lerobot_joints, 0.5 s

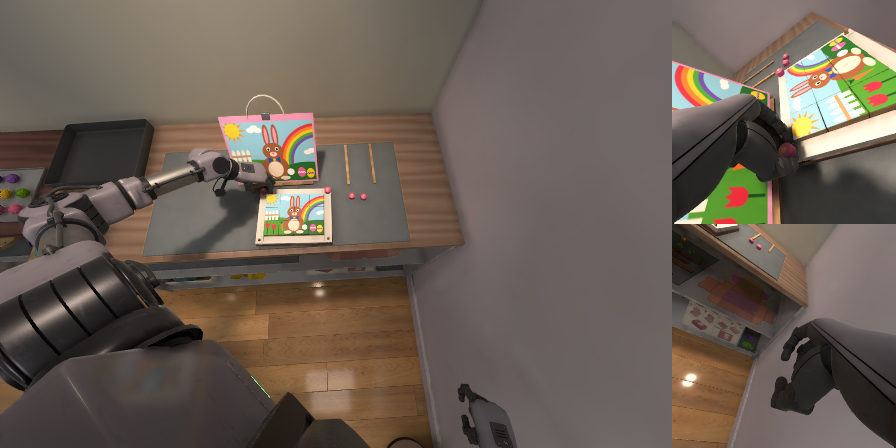R joints -51 52 133 29 -35 4, 259 -330 95, 0 0 -100, 85 52 1, 13, tips 16 27 109, 23 66 109, 5 44 74, -11 40 66, -27 38 59. L joints -24 61 94 91 -38 -49, 356 516 48, 1 -2 -100, -84 54 -2, 25, tips 15 -25 124, 22 -65 126, 5 -64 125, -12 -43 56, -28 -40 51. Torso joints 600. Base. Head 41 69. Camera 202 37 828, 27 24 -93, 66 -75 0
{"right_j1.pos": -50.8, "right_j2.pos": 52.1, "right_j3.pos": 132.6, "right_j4.pos": 28.9, "right_j5.pos": -34.8, "right_j6.pos": 4.4, "right_grip.pos": 13, "right_thumb_x.pos": 15.7, "right_thumb_y.pos": 27.0, "right_thumb_z.pos": 108.8, "right_index_x.pos": 22.6, "right_index_y.pos": 65.8, "right_index_z.pos": 109.4, "right_middle_x.pos": 5.0, "right_middle_y.pos": 43.8, "right_middle_z.pos": 73.8, "right_ring_x.pos": -11.3, "right_ring_y.pos": 40.1, "right_ring_z.pos": 65.6, "right_little_x.pos": -27.1, "right_little_y.pos": 37.9, "right_little_z.pos": 59.0, "left_j1.pos": -23.8, "left_j2.pos": 61.5, "left_j3.pos": 93.5, "left_j4.pos": 91.0, "left_j5.pos": -37.8, "left_j6.pos": -49.0, "left_grip.pos": 26, "left_thumb_x.pos": 14.7, "left_thumb_y.pos": -24.9, "left_thumb_z.pos": 124.5, "left_index_x.pos": 22.0, "left_index_y.pos": -64.9, "left_index_z.pos": 125.8, "left_middle_x.pos": 5.0, "left_middle_y.pos": -64.2, "left_middle_z.pos": 125.3, "left_ring_x.pos": -11.8, "left_ring_y.pos": -43.2, "left_ring_z.pos": 55.6, "left_little_x.pos": -27.7, "left_little_y.pos": -39.8, "left_little_z.pos": 51.1, "t1.pos": 600.3, "forward.pos": 0.0, "left.pos": 0.0, "turn_left.pos": 0.0, "pan.pos": 41.2, "tilt.pos": 68.7}

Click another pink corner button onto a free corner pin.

{"right_j1.pos": -50.9, "right_j2.pos": 52.3, "right_j3.pos": 132.6, "right_j4.pos": 28.8, "right_j5.pos": -34.7, "right_j6.pos": 4.6, "right_grip.pos": 14, "right_thumb_x.pos": 15.8, "right_thumb_y.pos": 27.0, "right_thumb_z.pos": 108.8, "right_index_x.pos": 22.6, "right_index_y.pos": 65.7, "right_index_z.pos": 109.3, "right_middle_x.pos": 5.0, "right_middle_y.pos": 43.9, "right_middle_z.pos": 73.5, "right_ring_x.pos": -11.4, "right_ring_y.pos": 40.4, "right_ring_z.pos": 65.7, "right_little_x.pos": -27.5, "right_little_y.pos": 38.2, "right_little_z.pos": 59.0, "left_j1.pos": -31.4, "left_j2.pos": 70.9, "left_j3.pos": 99.3, "left_j4.pos": 88.6, "left_j5.pos": -33.9, "left_j6.pos": -38.6, "left_grip.pos": 35, "left_thumb_x.pos": 14.8, "left_thumb_y.pos": -22.0, "left_thumb_z.pos": 124.4, "left_index_x.pos": 22.8, "left_index_y.pos": -71.2, "left_index_z.pos": 125.7, "left_middle_x.pos": 5.0, "left_middle_y.pos": -71.3, "left_middle_z.pos": 125.2, "left_ring_x.pos": -11.6, "left_ring_y.pos": -40.8, "left_ring_z.pos": 64.8, "left_little_x.pos": -27.4, "left_little_y.pos": -37.9, "left_little_z.pos": 58.6, "t1.pos": 600.2, "forward.pos": 0.0, "left.pos": 0.0, "turn_left.pos": 0.0, "pan.pos": 41.1, "tilt.pos": 68.7}
